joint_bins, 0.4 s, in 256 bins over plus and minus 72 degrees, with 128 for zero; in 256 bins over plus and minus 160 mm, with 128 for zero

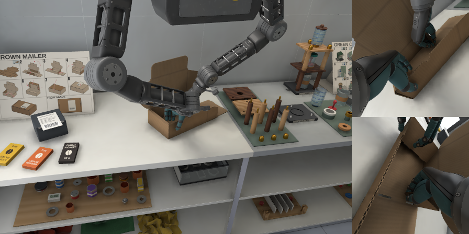R joints 23 38 -101 100 -1 -34 6, 191 -74 16, 26 -19 -95, -1 98 -20, 0, tips 12 34 125, 21 47 122, 5 46 122, -11 46 120. L joints -30 24 -70 96 109 70 -82, 71 49 55, 14 9 -99, -99 1 -14, 48, tips 16 -17 124, 21 -79 125, 4 -81 125, -12 -80 121. Torso joints 608. Base. Camera -872 456 762, 77 -33 -55, -37 -93 5

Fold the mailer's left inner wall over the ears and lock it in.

128 128 128 128 128 128 128 0 128 128 128 128 128 128 128 128 128 128 128 128 128 129 134 132 148 126 111 81 128 125 127 128 132 127 128 131 127 128 129 128 128 128 128 128
